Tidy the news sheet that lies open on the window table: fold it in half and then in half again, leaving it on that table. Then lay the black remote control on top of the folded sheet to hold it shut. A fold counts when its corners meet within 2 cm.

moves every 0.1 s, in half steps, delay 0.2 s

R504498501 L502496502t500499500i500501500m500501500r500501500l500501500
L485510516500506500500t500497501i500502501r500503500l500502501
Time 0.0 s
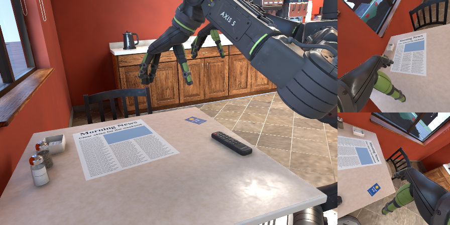C519 R535525493500600500411500545096t515488623i521606624m504606625r487607622l472604602e589490551 L498531408500600499589499455096t515512623i521394624m504394625r487393622l472396602e558523347

L458528538500516500500t500489503i500506502m500504501r500506500l500504502
R500498502 L437542555500522500500t500496501i500504501m500505500l500502501
L432544560500524500500t500497501i500505501r500504500l500501501
L434544559500524502500t500499499i500502499m500504499r500504500
L436542557500524502500t500497500i500499499m500505500r500505500l500501501
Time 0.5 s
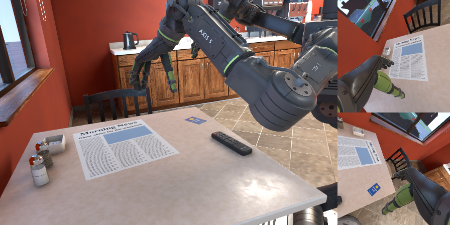C519 R535525493500600500411500545096t515488623i521606624m504606625r487607622l472604602e590490551 L488538416501600500583499444090t515505625i521401626m504398626r488399622l472399604e549532356

L436542557500524502500i500502498m500505500r500505500l500503502
L436542557500524502500t500497499i500502498m500505500r500505500l500504502
L434544557500524502500t500497500i500503498m500505500r500505500l500505502
L434544557500524502500t500496500m500505500r500505500
L434542557502524502500t500495500i500504500m500505500r500505500l501507503
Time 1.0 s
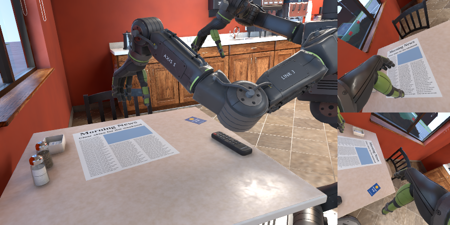C519 R535525493500600500411500545096t515488623i521606624m504606625r487607622l472604602e590490551 L470550432501600499568499427080t515501625i521408626m504405625r488406621l472402606e536540374

L436542557502524502500t500495500i500505500m500505500r500505500l501506503
L439544553502524502500i500505500m500505500r500505500l501508502
L444544548500524502500t500496500i500504500m500505500r500505500l500506501
L458546536500518502500i500505500m500505500r500504500l500504500
L476548523t500496500i500505500m500505500r500504500l500503500
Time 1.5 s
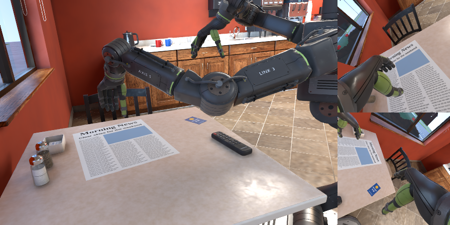C519 R535525493500600500411500545096t515488623i521606624m504606625r487607622l472604602e589490551 L452562447501600500550500413067t515495625i521413625m504413625r488414621l473412609e527538396

L491550509t500496500i500504500l500502500
L498550500t500496500i500503500m500504500r500503500l500502500
L502552498t500496500i500503500l500502500
L502552500t500496500r500502500
L502538502t500498500
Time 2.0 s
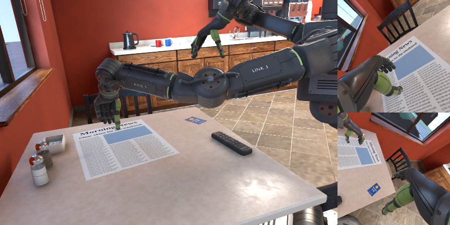C519 R535525493500600500411500545096t515488623i521606624m504606625r487607622l472604602e589490551 L446576451500600500545500410055t515490625i521419625m504419625r488419621l473417609e525537408

L504514501t500492499i500505499m500503499
Lt500497500i500502500m500501500
Lt500499500i500499500m500499500
Lt500503500
Lm500499500
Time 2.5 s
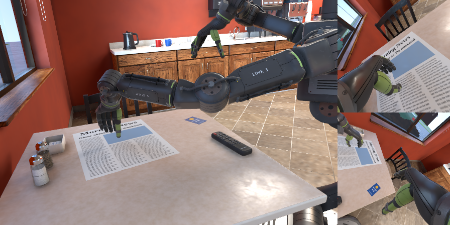C519 R535525493500600500411500545096t515488623i521606624m504606625r487607622l472604602e589490551 L446583451500600500545500411046t515483624i521423625m504422625r488420622l473418609e526541408

Lt500501500
L504494501
hold
L504494501
L504496501
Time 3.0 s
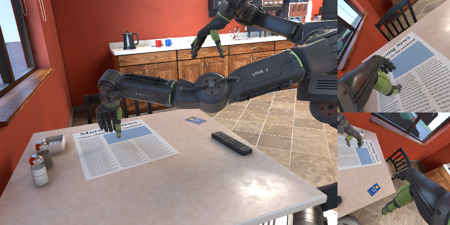C519 R535525493500600500411500545096t515488623i521606624m504606625r487607622l472604602e589490551 L447582451500600500545500411050t515486624i521421625m504420625r488420622l473418609e526541408

hold
L504498501
L505504505
L507512509
L506516513500502500500
L506516513
L506516511
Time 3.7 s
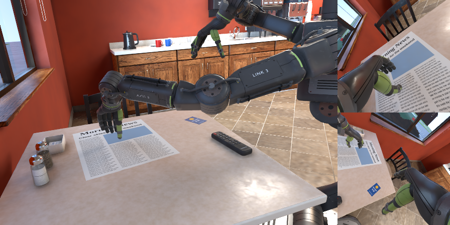C519 R535525493500600500411500545096t515488623i521606624m504606625r487607622l472604602e589490551 L447584452500600500545500411050t515486624i521421625m504420625r488420622l473418609e526542408

L507516509
L507518507
L506518503
L502510500
hold
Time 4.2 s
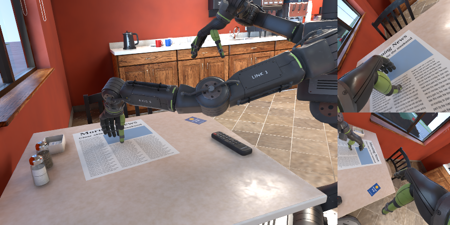C519 R535525493500600500411500545096t515488623i521606624m504606625r487607622l472604602e589490551 L448590454500600500544500410050t515486624i521421625m504420625r488420622l473418609e527544410

hold
L504496501
hold
L504500501
L504502501
L504504501
L504502501
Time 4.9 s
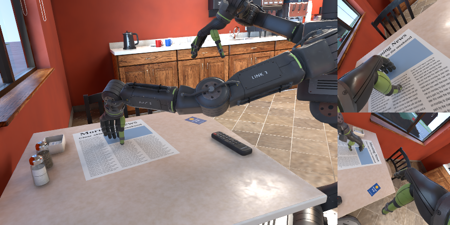C519 R535525493500600500411500545096t515488623i521606624m504606625r487607622l472604602e589490551 L448591454500600500544500410050t515486624i521421625m504420625r488420622l473418609e527544410

hold
hold
L504500501500502500500t500497500i500502500r500506500l500506500
Lt500490499i500505500m500502500
L504502501t501481497i500509499m500505499
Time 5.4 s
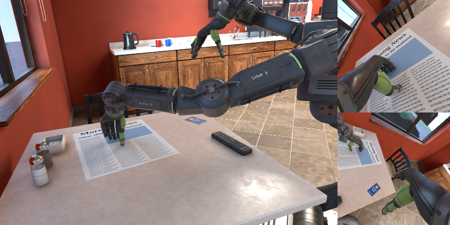C519 R535525493500600500411500545096t515488623i521606624m504606625r487607622l472604602e589490551 L448592454500600500544500410050t515486624i521421625m504420625r488420622l473418609e527545410

Lt502472494i500514498m500508499r500502500l500502500
L502504500i500513498m500508499r500503500l500503500
Lt501491498i500509499r500506500l500506500
Lt500503502i500504500m500503501r500507500l500507500
L504502499t499507503r500507500l500507500
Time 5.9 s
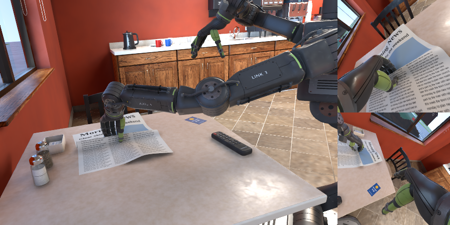C519 R535525493500600500411500545096t515488623i521606624m504606625r487607622l472604602e589490551 L448592455500600501543501410013t517459619i521433624m504430624r488427622l473425609e527544411

L504504499t499508503i500500501m500501501
Lm500501501r500504500l500504500
Lt500505502
Lr500502500l500502500
Lr500502500l500502500
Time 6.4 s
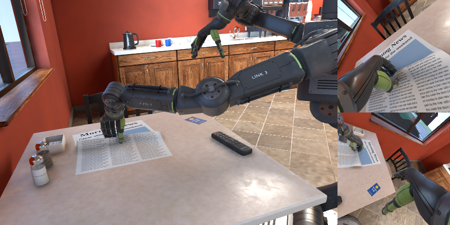C519 R535525493500600500411500545096t515488623i521606624m504606625r487607622l472604602e589490551 L448592455500600501543501410019t516468623i521435625m504432625r488436622l473435609e527544411

Lm500501500
hold
L504506499498500500500t499503501r500501500
hold
hold
L505506497498500500500t500499500i500502500m500502500l500501500
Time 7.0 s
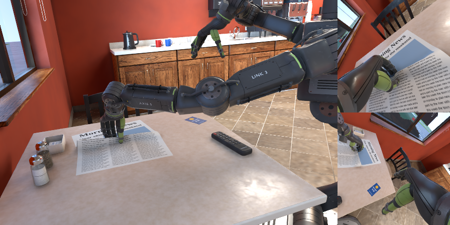C519 R535525493500600500411500545096t515488623i521606624m504606625r487607622l472604602e589490551 L448592455500600500543501410018t515468624i521435625m504433625r488438622l472436609e527544411

L505504497t501492498i500505499m500504499r500501500
Lt501485495i500509498m500506499
L504504499498500500500t501484494i500509497m500506498r500501500l500501500
Lt501488495i500508498m500504499r500502500l500502500
Li500506499m500503500r500502500
Lt501493498r500502500
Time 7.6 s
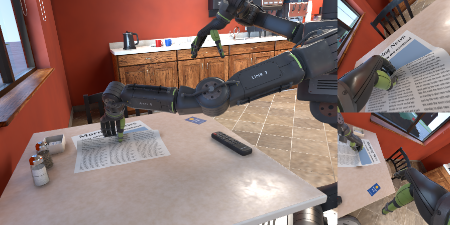C519 R535525493500600500411500545096t515488623i521606624m504606625r487607622l472604602e589490551 L448593454500600500543500410000t516456620i521442623m504440623r488439622l472438609e527544411

Lr500502500l500501500
Lt501491497i499507498m500502500r500503500l500502500
Lm500503500l500503500
Li499508498
Lt501490496m500503499r500502500
Li500509497l500501500
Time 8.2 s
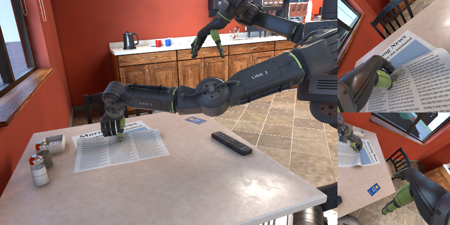C519 R535525493500600500411500545096t515488623i521606624m504606625r487607622l472604602e589490551 L448592454500600500543500410000t516455621i520443624m504442624r488443622l472442609e527544411

Lt501489496m500503499r500502500l500501500
L502488500
L504460501l500501500
L504434501t501489496i499510497m500503499r500502499l500501500
L505424497
L509424491506498503500t501488495l500501500
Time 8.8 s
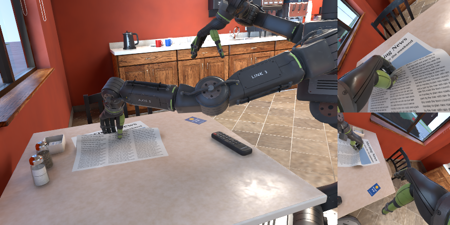C519 R535525493500600500411500545096t515488623i521606624m504606625r487607622l472604602e589490551 L448587454500600499543499410000t516455621i521443625m504444624r488445622l472443609e527543410

L515426484517498507500i500511496m500503499r500501500l500502500
L520426477524500512500r500501500
L524426473526500512500
L526426474526500512500t501487495r500501500
L526426474526500512500
